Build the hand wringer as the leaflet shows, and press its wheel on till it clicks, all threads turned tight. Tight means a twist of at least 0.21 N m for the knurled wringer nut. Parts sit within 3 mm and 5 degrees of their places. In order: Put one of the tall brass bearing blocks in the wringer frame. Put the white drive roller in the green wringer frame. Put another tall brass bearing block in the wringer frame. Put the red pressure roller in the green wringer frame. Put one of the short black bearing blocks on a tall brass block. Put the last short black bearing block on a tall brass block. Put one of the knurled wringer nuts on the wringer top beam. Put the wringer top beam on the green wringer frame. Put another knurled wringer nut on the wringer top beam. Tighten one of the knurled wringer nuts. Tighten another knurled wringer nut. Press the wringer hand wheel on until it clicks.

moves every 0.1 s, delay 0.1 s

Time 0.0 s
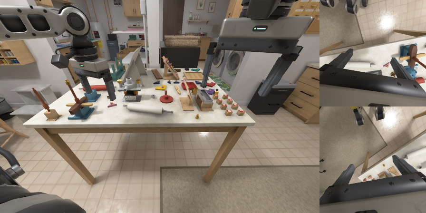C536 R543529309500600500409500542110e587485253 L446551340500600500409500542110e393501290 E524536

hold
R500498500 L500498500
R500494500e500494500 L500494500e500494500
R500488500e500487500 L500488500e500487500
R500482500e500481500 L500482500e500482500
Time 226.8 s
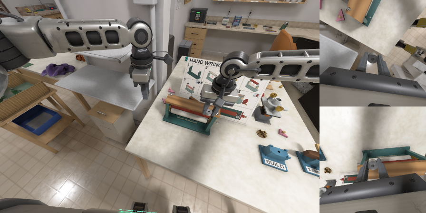C548 R557589324499600500402499518025e612517277 L492577338500600499492499400027e429519310 E504548

R519490505500492500500 L543515537
R509495503 L539514534
R503498501 L534512529
R500500500500500499500 L525508521
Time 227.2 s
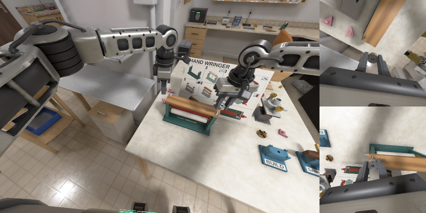C548 R565585326499600500400499508025e614516274 L510584353500600499492499400027e453525312 E504548

L515505514
L506502508
hold
L500499500
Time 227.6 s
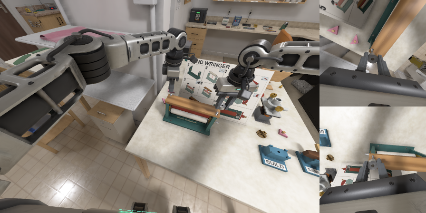C548 R565585326500600500400500508025e613516275 L515586358500600500492500400027e461527311 E504548

L500499500
hold
hold
R500505499
R499510499
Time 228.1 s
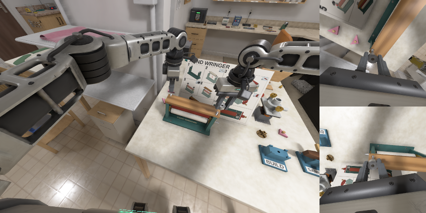C548 R565586326500600500400500508025e613517275 L516586358500600500492500400027e461527311 E504548

R500513499
R500513499
R500510500
R500507500
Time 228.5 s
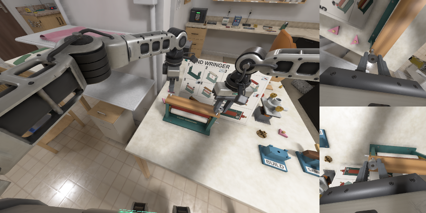C548 R565591326500600500400500508025e613519275 L516586358500600500492500400027e461527311 E504548

R500505500
R500504499
R500502499
hold
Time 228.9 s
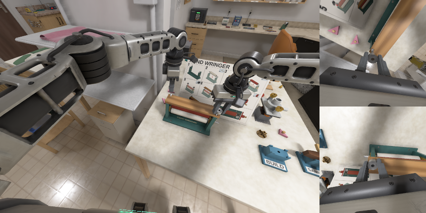C548 R565593326500600500400500508025e613520276 L516586358500600500492500400027e461527311 E504548

hold
R500502499
R500504499
R500505499
R500506499
